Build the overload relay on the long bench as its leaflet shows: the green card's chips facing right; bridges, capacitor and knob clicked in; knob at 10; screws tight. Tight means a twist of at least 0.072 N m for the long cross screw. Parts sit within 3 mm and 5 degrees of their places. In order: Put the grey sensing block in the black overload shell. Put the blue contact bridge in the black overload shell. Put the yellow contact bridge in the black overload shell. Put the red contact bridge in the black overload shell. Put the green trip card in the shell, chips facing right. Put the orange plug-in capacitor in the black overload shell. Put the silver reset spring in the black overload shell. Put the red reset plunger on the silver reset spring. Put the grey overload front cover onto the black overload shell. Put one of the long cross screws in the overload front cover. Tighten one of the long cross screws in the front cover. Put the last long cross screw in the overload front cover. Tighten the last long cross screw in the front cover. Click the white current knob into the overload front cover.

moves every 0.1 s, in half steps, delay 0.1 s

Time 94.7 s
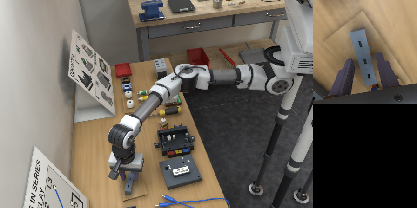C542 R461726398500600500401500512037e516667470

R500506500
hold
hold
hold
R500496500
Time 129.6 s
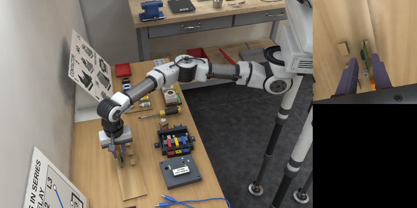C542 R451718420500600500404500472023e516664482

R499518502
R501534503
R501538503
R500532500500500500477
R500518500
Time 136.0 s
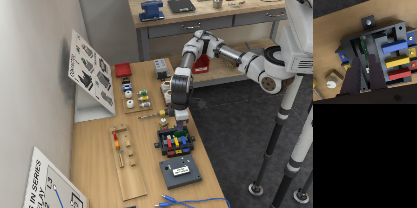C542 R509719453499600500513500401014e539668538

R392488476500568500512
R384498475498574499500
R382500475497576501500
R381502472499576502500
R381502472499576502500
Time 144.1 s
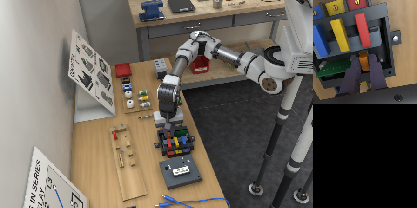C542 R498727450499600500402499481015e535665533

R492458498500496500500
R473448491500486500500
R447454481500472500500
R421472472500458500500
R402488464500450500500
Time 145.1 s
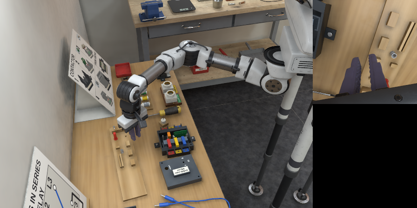C542 R462715438500600500433500426015e522663509

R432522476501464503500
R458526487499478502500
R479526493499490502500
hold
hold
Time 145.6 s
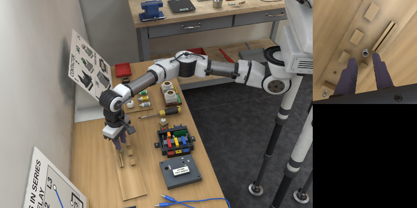C542 R450720434500600500452500412026e517667494

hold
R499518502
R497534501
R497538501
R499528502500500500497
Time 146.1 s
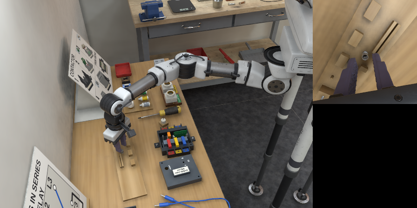C542 R449725434500600500452500412026e517669494

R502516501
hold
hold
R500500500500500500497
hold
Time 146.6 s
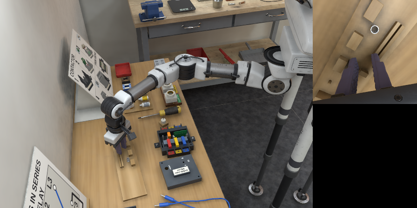C542 R449728434500600500452500412020e517670494

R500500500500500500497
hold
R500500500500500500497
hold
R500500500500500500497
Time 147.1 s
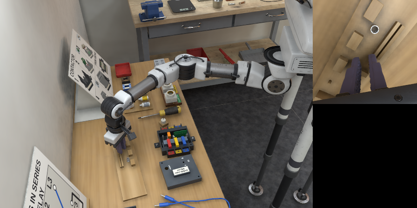C542 R449728434500600500452500412014e517670494

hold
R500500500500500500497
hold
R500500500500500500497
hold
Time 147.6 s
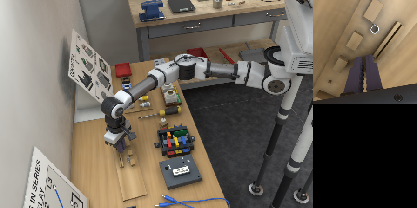C542 R449728434500600500452500412000e517670494

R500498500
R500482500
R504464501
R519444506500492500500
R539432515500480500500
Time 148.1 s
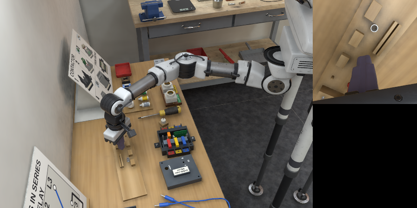C542 R450723434500600500452500412000e517669494

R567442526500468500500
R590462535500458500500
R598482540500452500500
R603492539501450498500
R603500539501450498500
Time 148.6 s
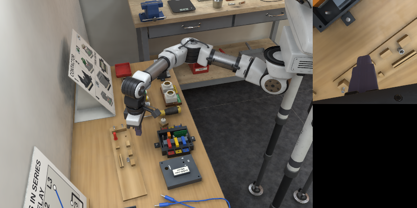C542 R471712442498600500485500401000e524662512

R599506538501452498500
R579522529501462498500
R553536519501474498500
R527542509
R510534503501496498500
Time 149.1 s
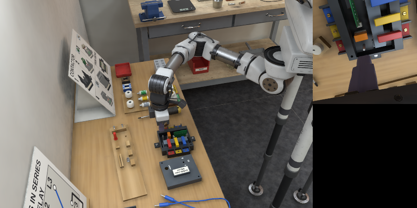C542 R490715449499600500518500402000e532664529

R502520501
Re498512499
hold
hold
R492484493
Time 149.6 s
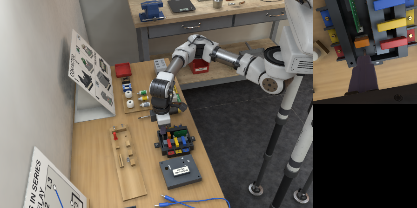C542 R491720449500600500519500402000e533668529

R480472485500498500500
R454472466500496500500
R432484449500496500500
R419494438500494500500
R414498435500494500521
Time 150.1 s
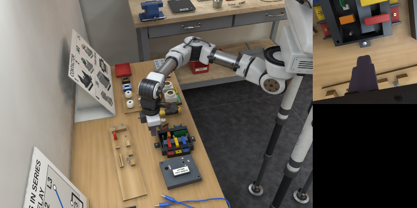C542 R480715441500600500522500402000e527665521

R414498435499494502500
R415502437499494502500
R425510445
R441520456499496502500
R461526471
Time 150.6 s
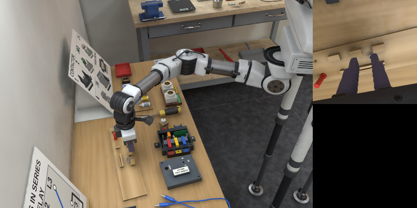C542 R459716425500600500526500404021e518665496

R479526487
R493518496
hold
hold
hold
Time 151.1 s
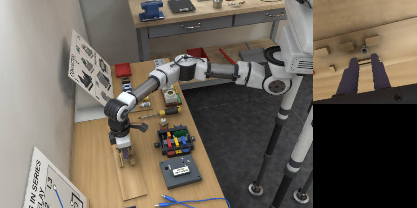C542 R455720423499600500528500404021e516668489

R498518499
R498536499
R500542500
R500534500500500500497
R500520500500500500497
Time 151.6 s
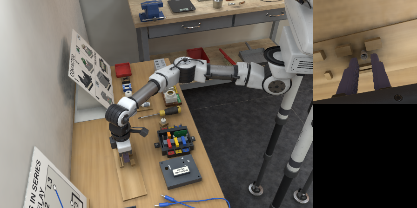C542 R455726422499600500528500404021e516671489

hold
R500500500500500500497
R500500500500500500497
hold
R500500500500500500497
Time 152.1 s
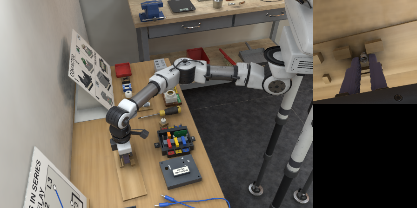C542 R455729422499600500528500404015e516672489

hold
R500500500500500500497
hold
R500496500
R500478500
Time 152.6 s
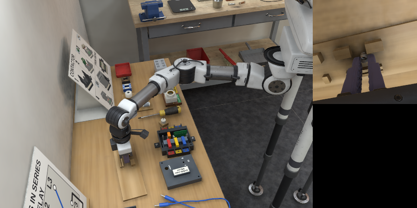C542 R455729422499600500528500404012e516672489

R501458503500504500500
R510436507500524500500
R520426515500548500500
R529444522500568500500
R532472525500580500500
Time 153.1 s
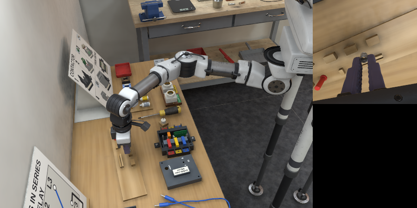C542 R458715425499600500504500400012e517666492

R534492526501584498500
R534496524501584498500
R534498524500586500500
R534500526500586500500e514498542
R534502526498584499500e512502540
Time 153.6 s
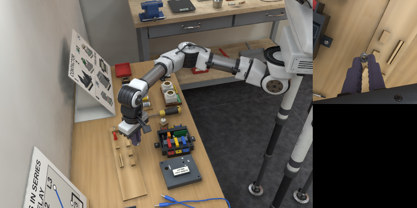C542 R466712430499600501439500421012e520662503

R532502525498584499500
R533500523500586500500
R534500524501586498500
R534500526499584497500
R534500526500584500500
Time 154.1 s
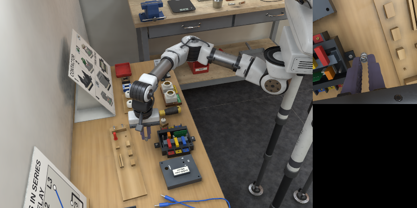C542 R475713437499600500401499487012e524660513

R534500526500586500500
R534500524500586500500
R534500526500584500500
R534500526500584500500
R534500524498586499500
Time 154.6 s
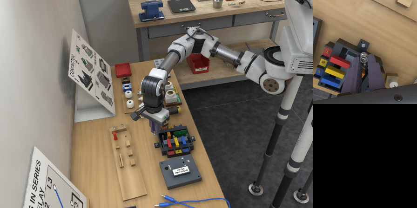C542 R484713443499600500421499561012e530656522

R533504523498582499500e522488528
R527518519501570498500e517496524
R522532516501554498500e511504518
R512538508500530500500
R503536503500510500500
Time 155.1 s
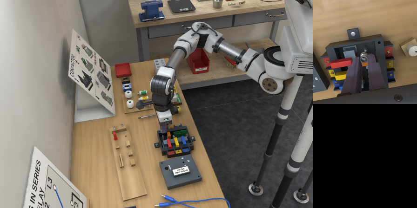C542 R493717449499600500479500598012e535653529

R500522500
R500508500
hold
hold
R500502500
hold
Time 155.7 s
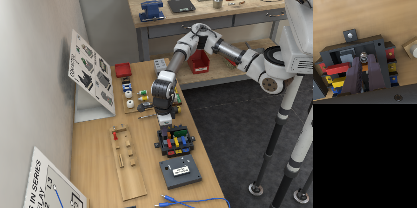C542 R493721449499600500481500598012e535655529

R500504500
hold
R500504500
R500504500
R500506500
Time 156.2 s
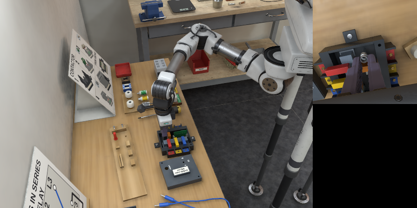C542 R493722449499600500480500598012e535656529

R500508500
R500508500
R500510500
R500510500
R500510500
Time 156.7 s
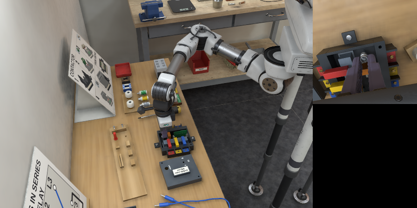C542 R493724449499600500480500598012e535657529

R500510500
R500510500
R500510500
R500510500
R500510500
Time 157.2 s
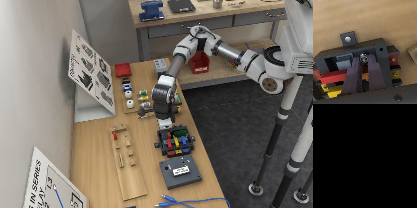C542 R493727449499600500480500598012e534658529

R500510500
R500510500
R500510500
R500508500
R500500500
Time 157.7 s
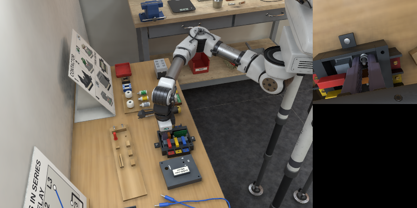C542 R493729449499600500480499598012e534659529

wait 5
R500500500500500500504
hold
R500498500
R500484500
R500466500
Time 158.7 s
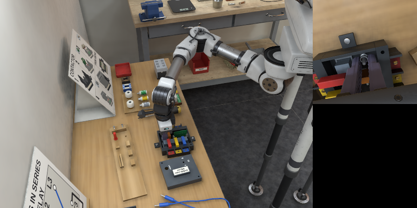C542 R493729449499600500480500598013e534659529

R491448501
R474440502
R441450502
R406466504
R386484503
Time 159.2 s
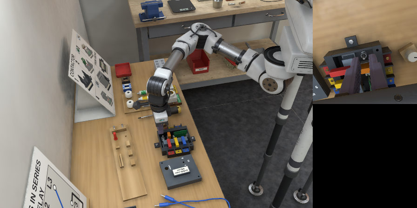C542 R486717450499600500480500598016e534654527

R381496504500500500511
R381502506
R381502506
R389504504
R405506503499500502500
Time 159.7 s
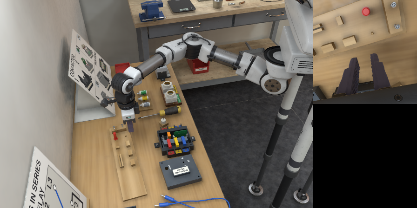C542 R459715451500600500480500598021e524657511

R432512501
R460520502
R481516500
hold
hold
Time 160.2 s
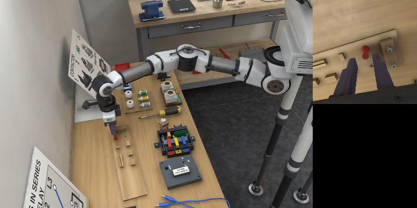C542 R440718452500600500480500598027e519662497

hold
R501516503
R505532504
R503536503
R501530503500500500474
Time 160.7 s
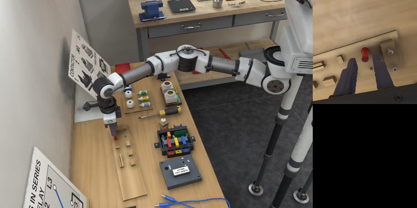C542 R440721453499600500480500598027e519663499

R499518502
R500506500
hold
hold
hold
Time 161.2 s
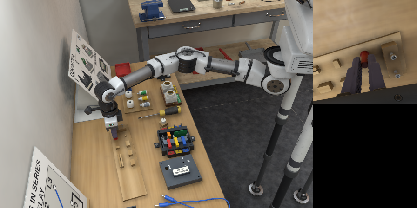C542 R441725453499600500480500598011e519665499

R500496500
R500480500
R504462499
R528440498
R555430499
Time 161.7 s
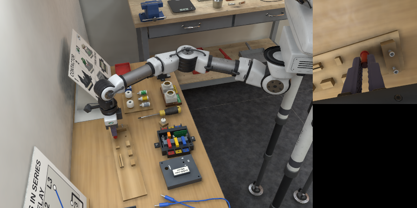C542 R441722453499600500480500598011e519663499

R583442495
R605466494
R618486494
R619496494
R620500492
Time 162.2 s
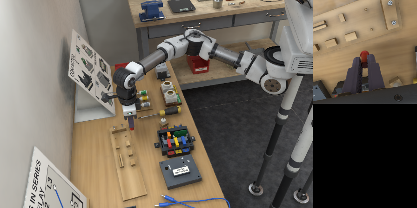C542 R460709451498600500480499598011e527653516

R616504493e533490548
R596520495e524502537
R570536497e513514525
R537540497
R513536498501500498500
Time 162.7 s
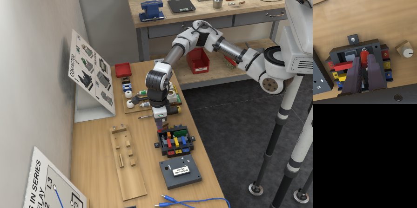C542 R489713449499600500480500598011e535651528

R502522501
R500508500
hold
hold
R500502500
R500504500
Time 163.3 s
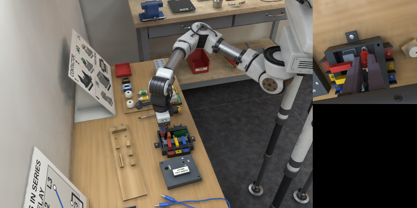C542 R491718449500600500480500598011e535654528

R500504500
R500504500
R500504500
R500504500
R500506500
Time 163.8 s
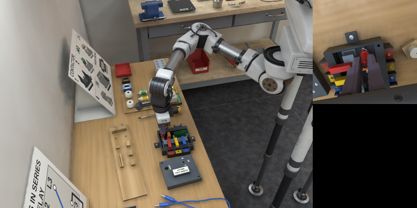C542 R491718449500600500480500598011e535654528

R500508500
R500510500
R500510500
R500510500
R500510500
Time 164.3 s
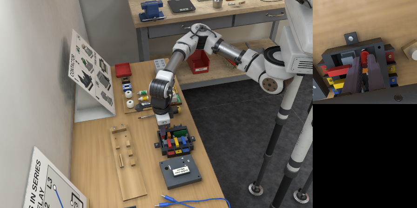C542 R491721449500600500480500598011e534655528

R500510500
R500500500
hold
hold
hold
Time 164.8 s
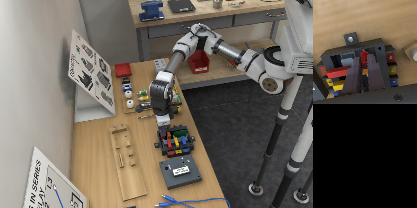C542 R491722449500600500480500598011e534655528

hold
hold
R500500500500500500510
R500500500500500500506
hold
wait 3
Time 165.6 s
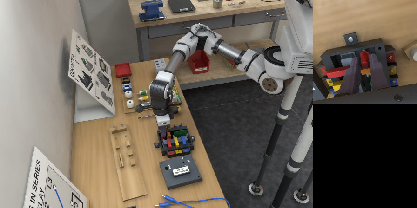C542 R491722449500600500480500598017e534655528

hold
R500486500
R501468498
R512464470
R525476435500496500500
R536488407500494500500
